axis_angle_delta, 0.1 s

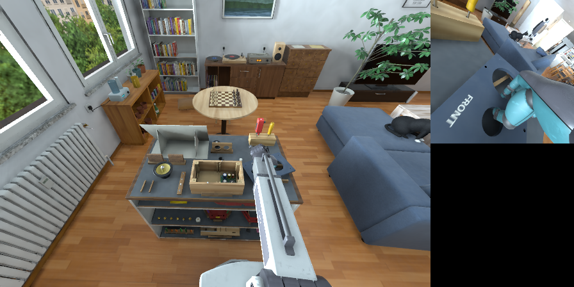R 677 -141 70, -1 0 -100, 38 -93 0, 7, tips 15 29 121, 15 69 123, 7 33 70, -8 29 64, -17 31 56. Base. Camera 37 173 879, 73 2 -69, 2 -100 0

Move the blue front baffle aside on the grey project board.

position: 0.0 0.0 -0.4; rotation: -0.03 -1.00 0.00 0.5; gripper: 0.0; thumb: 0.3 2.7 -1.1; index: 0.4 -2.7 -0.8; middle: 0.0 0.0 0.0; ring: 0.0 0.0 -0.2; little: 0.1 0.0 0.1
base: 0.0 0.0 0.0
